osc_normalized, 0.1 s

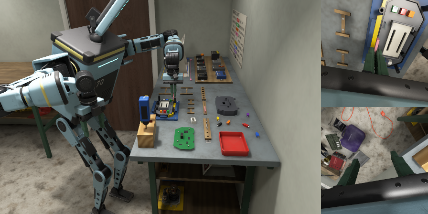R 352 -376 143, 0 0 -100, 17 99 0, 70. L 468 161 96, 1 0 -100, -94 -34 -1, 4. Base. Camera 988 -999 650, -42 79 -44, 89 44 -4

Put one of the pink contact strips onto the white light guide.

[0.000, 0.000, 0.000, 0.000, 0.000, 0.000, -0.27, -0.064, -0.052, -0.050, 0.001, -0.007, 0.000, 1.00, 0.000, 0.000, 0.000]
